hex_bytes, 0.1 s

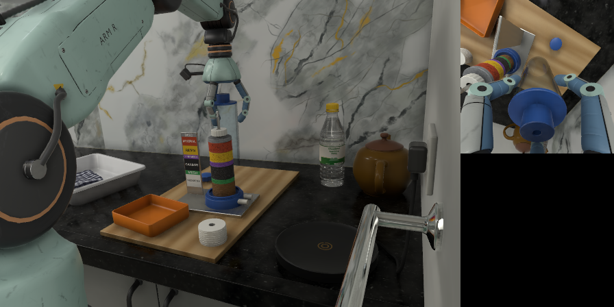R -28 168 916, -1 100 -3, 52 3 86, 63, tips 0 -38 146, 34 20 147, -35 20 147. Base. Camera 369, -2 28 96, 100 7 0

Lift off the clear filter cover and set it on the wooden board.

8048158C17F27EE849AA0800800800800800800800800800800800800
